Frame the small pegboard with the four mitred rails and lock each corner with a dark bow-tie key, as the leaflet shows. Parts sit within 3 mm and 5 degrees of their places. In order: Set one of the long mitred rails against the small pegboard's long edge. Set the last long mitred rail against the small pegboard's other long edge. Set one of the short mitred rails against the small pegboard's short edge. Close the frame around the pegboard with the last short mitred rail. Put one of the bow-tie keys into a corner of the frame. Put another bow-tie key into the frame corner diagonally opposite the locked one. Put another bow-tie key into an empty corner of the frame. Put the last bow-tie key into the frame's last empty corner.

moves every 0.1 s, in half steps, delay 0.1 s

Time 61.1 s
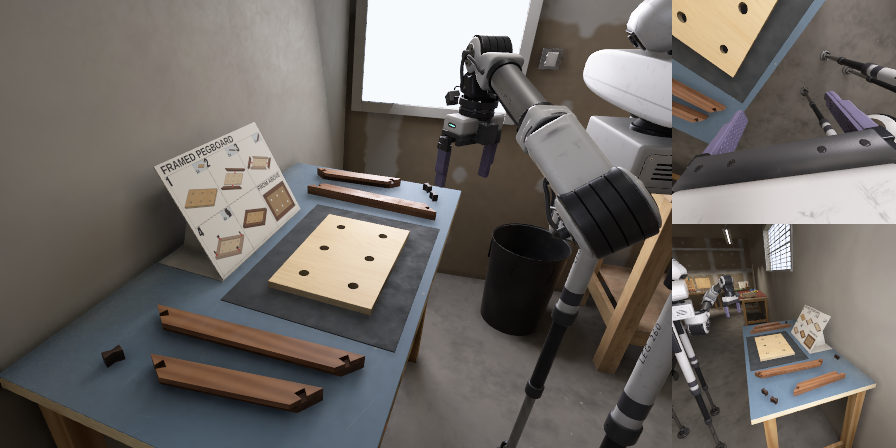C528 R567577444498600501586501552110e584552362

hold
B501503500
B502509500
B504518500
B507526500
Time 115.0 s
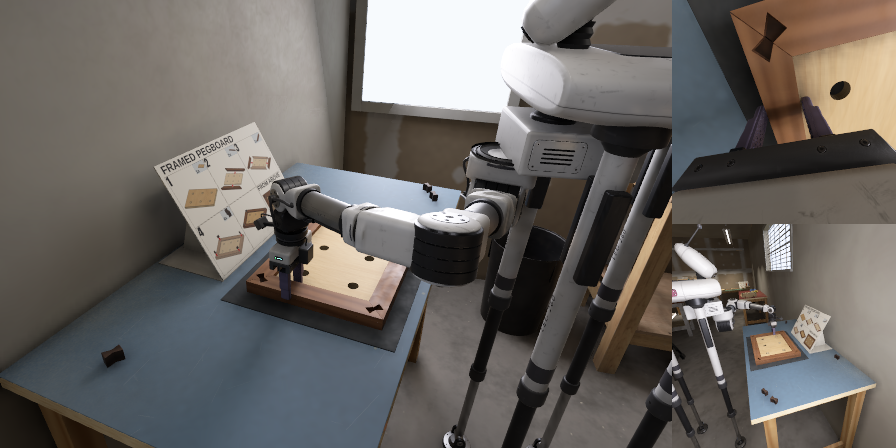C528 R482643439501600500536500593056e541572373

hold
hold
R500492500
R499474502
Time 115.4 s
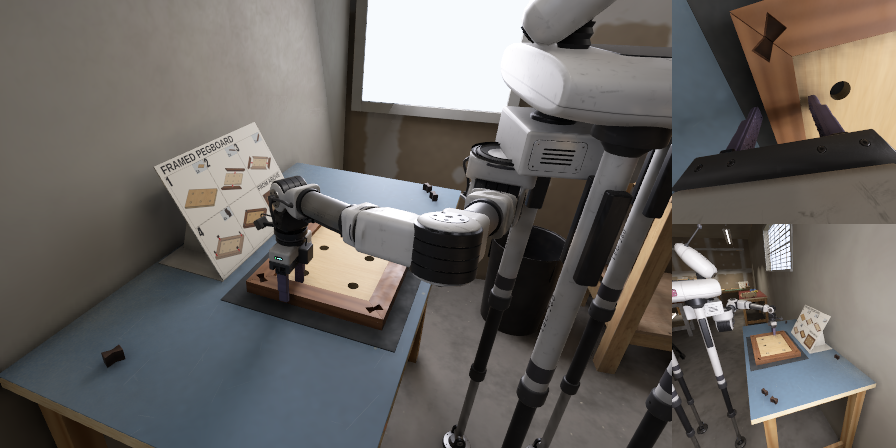C528 R482643439501600500536500593065e541572373

R499452506
R501428516502498501500
R498418538503498504487
R499422563502500505500
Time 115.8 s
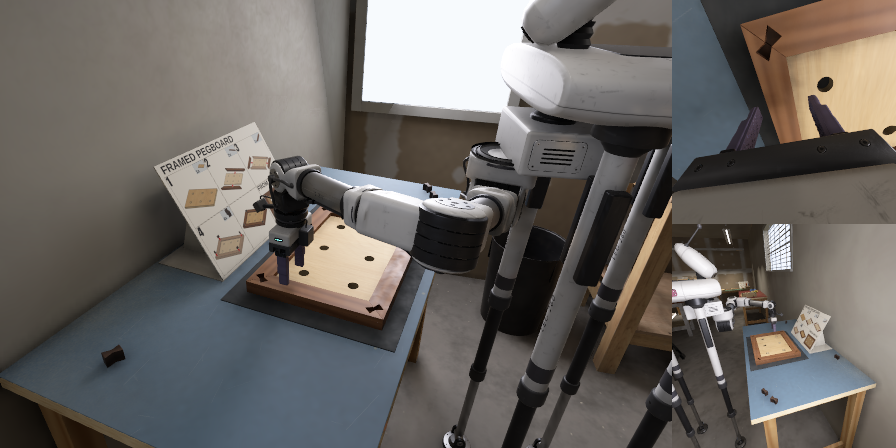C528 R482631442500600501535499594065e541567374

R498440585503500508500
R497462600505498512500
R495480608506498514500
R496494611505498516500
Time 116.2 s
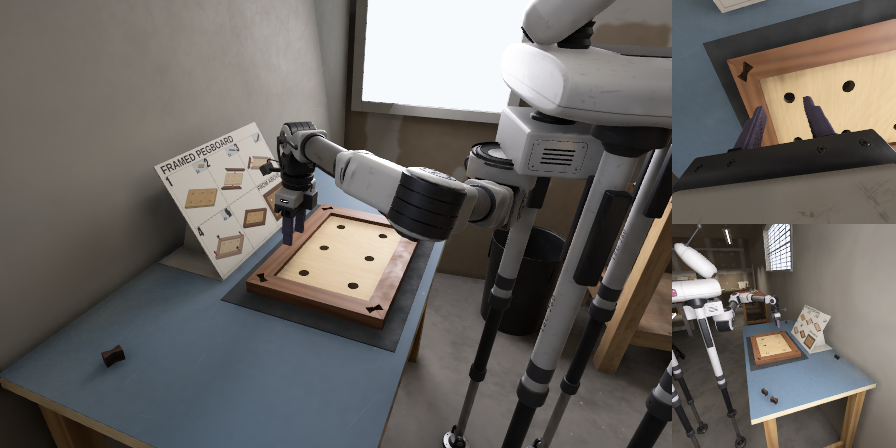C528 R481620460493600503534500594052e534559381

R495502613507498517500e443498556
R495504613509498518500e437526555
R495504613509498521500e439526561
R495504613509498523500e446506569
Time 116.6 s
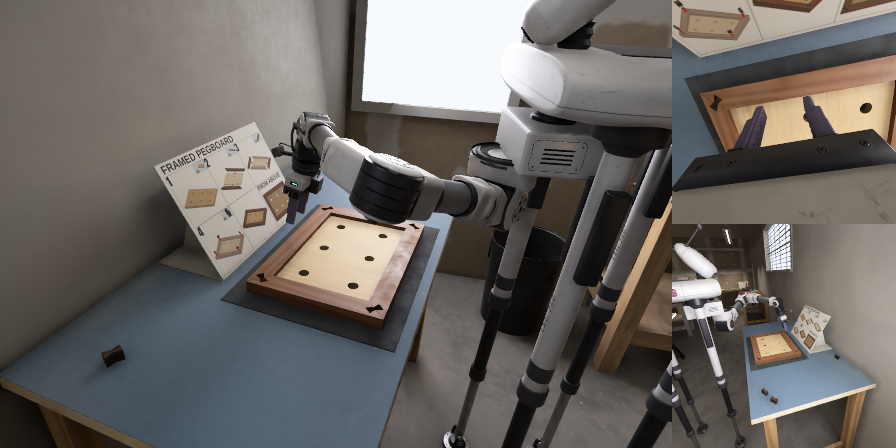C528 R480620482482598507533500594052e522559394

R496504611509498523500
R496504611509496523500
R495502613509496523500
R495502613508498524500
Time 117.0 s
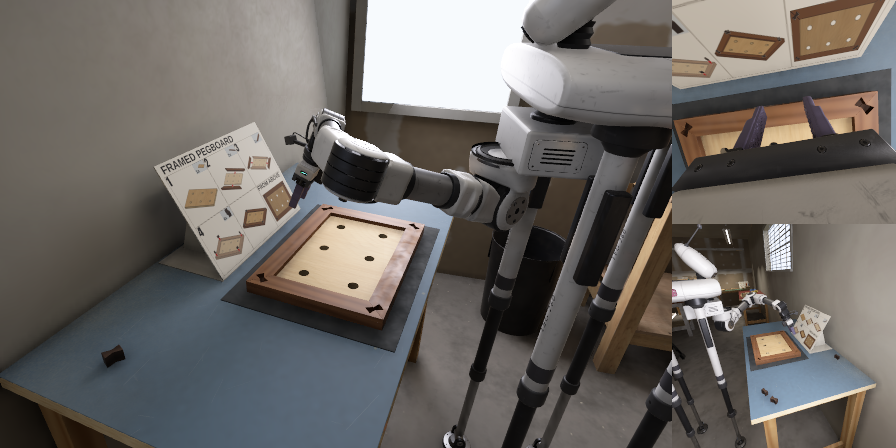C528 R479621506466593512531499595052e511559411

R495502613508498524500e459526596
R495502613509498523500e462536598
R494504610509496523500e475520604
R494500610508496524500
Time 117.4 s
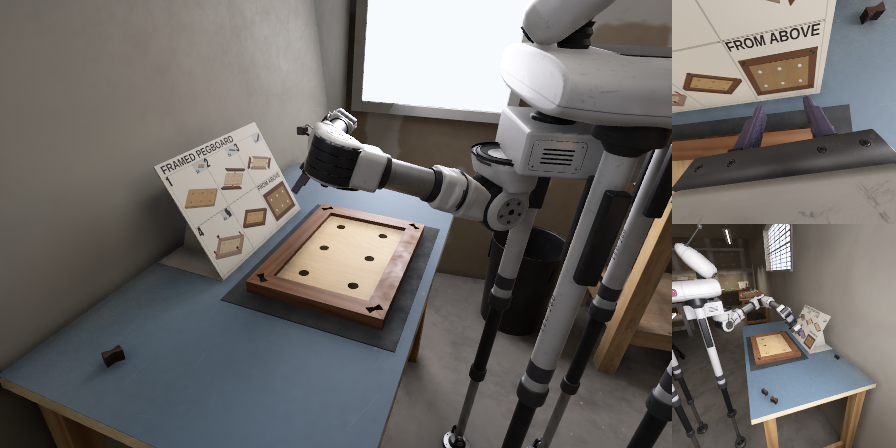C528 R478622534448584516529499596052e502562432

R496500611508498524500
R494502610506498523500
R492502611505498521500
R489500612506498519500
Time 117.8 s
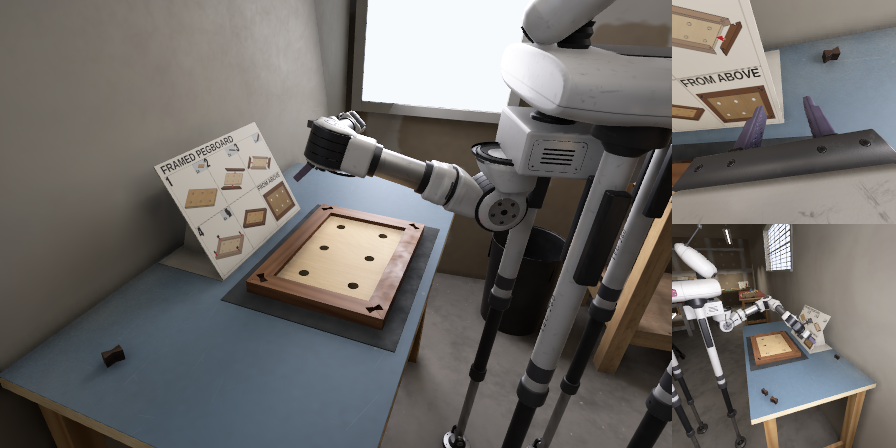C528 R477622558434573518527500596052e501564457

R484500609506498519500
R476502607505498516500
R460504594504498513500
R437506573502500513500e523522564
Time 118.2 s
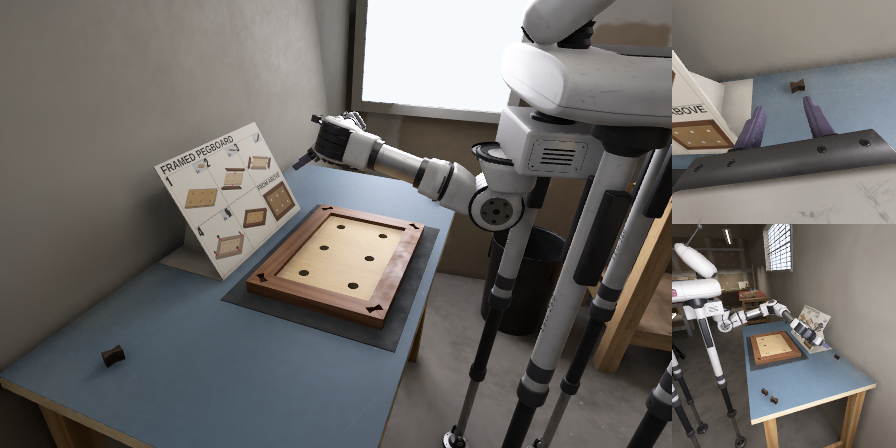C528 R474622579426565519525499597052e505568480

R428516546503500511500e518512543
R441534523503500508500
R461542509
R481538501
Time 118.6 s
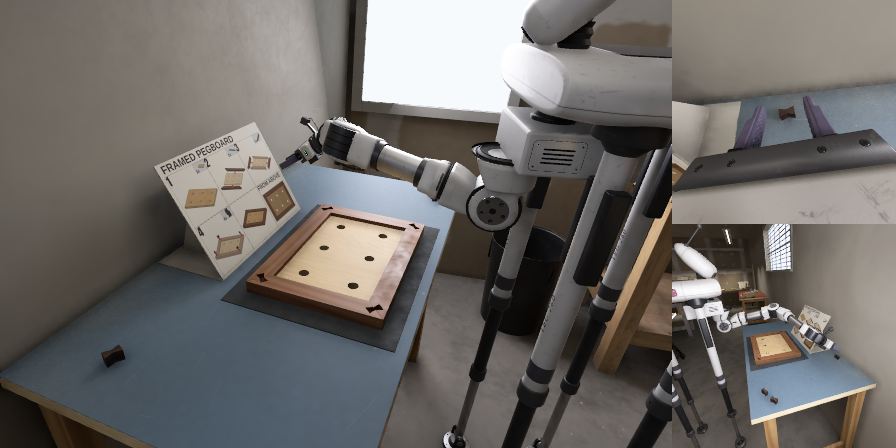C528 R460628591421558520524499597052e509573491

R492524498
R497510496
hold
hold
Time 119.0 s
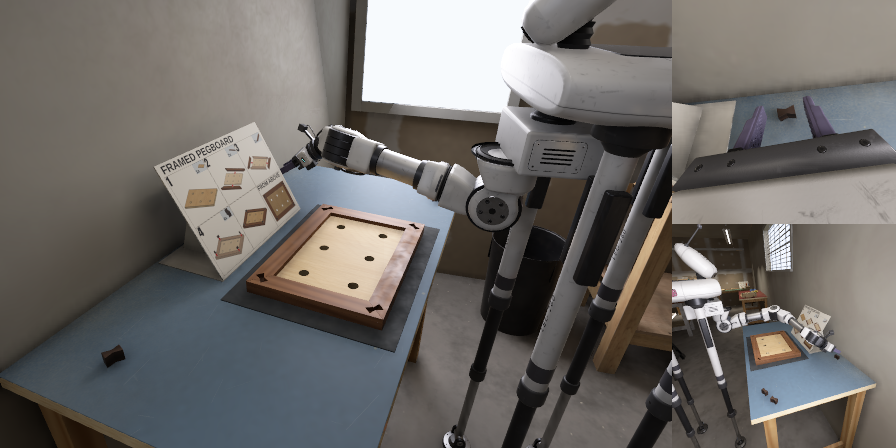C528 R459632591421558520525499597052e509576492

R500500500
R497506501
R493514501
R486524502499498502500
R478536502
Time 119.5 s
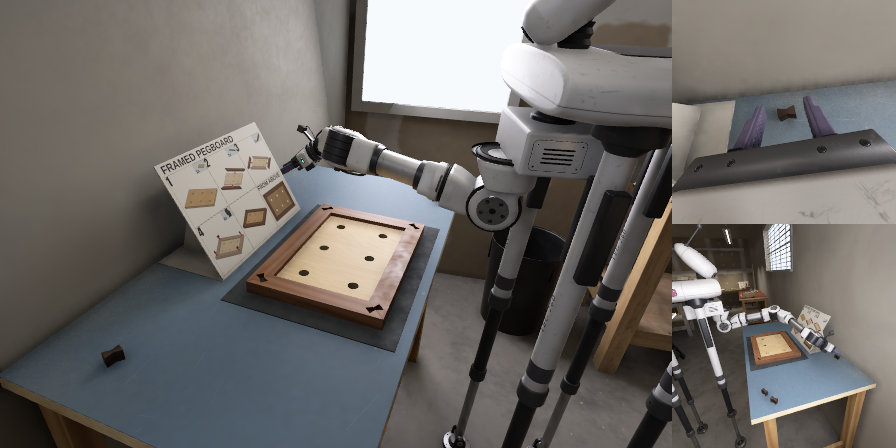C528 R458633591421558520525499597052e509577492

R478540502500498500500
R483536502
R489528503
R495520502
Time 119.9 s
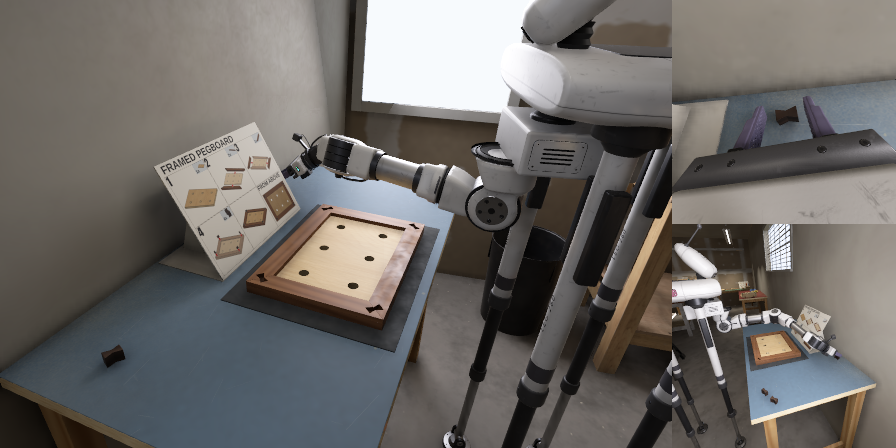C528 R454642591421558519523500597052e509583494

R497512501
hold
R500500500
hold
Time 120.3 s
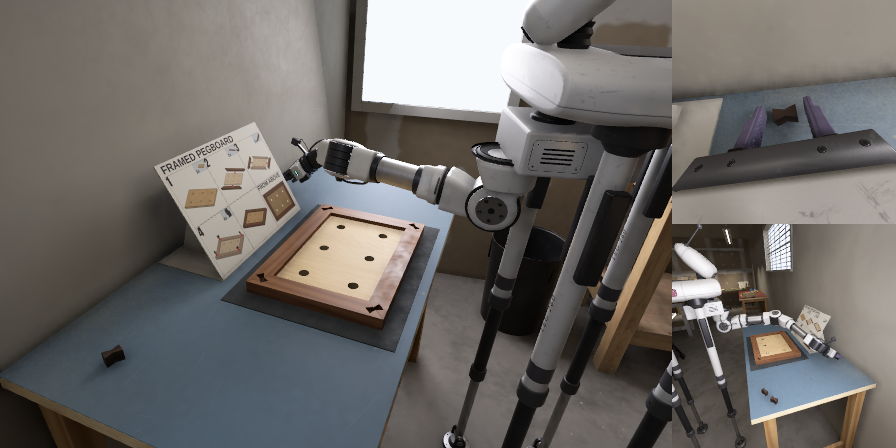C528 R453645592421558519523500597052e510585495

hold
R500500500500500500460
R500500500500500500460
R500500500500500500460
R500500500500500500460
R500500500500500500468
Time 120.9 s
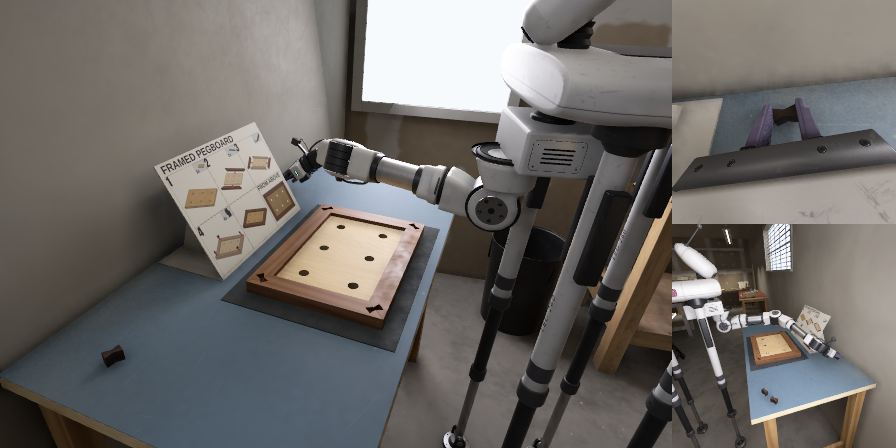C528 R453644592421558519523500597031e510584495

hold
R500492500
R500480500
R502460496
R507438490
